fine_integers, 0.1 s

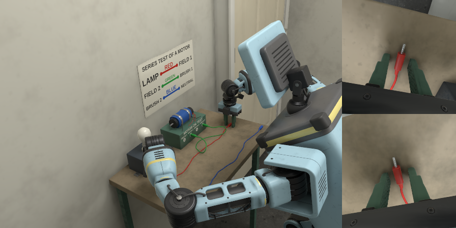R 557 -245 12, 0 0 -100, -100 1 0, 32. L 564 319 12, 0 0 -100, 100 -1 0, 32. Base. Camera -124 1005 872, 57 -66 -48, -79 -61 -10
55708,-24535,1204,-22108,22292,-16,3182,56429,31858,1204,22325,22071,-1,3177,0,0,0

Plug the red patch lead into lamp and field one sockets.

55714,-24533,1103,-22164,22349,42,0,56409,31871,1105,22330,22073,-9,0,-7,2,0
